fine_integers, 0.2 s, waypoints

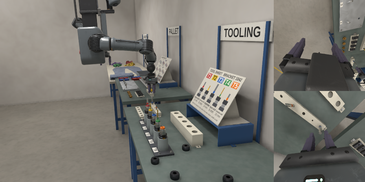R 463 -10 969, -1 0 -100, -75 66 0, 34. L 100 581 1165, 0 0 -100, 91 -41 0, 94. Base. Camera 59 -1796 1446, 15 96 -25, 98 -16 -5
46314,-972,96923,12942,-28560,-16,3379,9973,58131,116460,-26376,-17003,-49,9400,0,0,0

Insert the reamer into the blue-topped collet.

46604,-273,95923,12974,-28598,-27,3379,9976,58091,116449,-26391,-17008,-49,9400,16,-20,-1
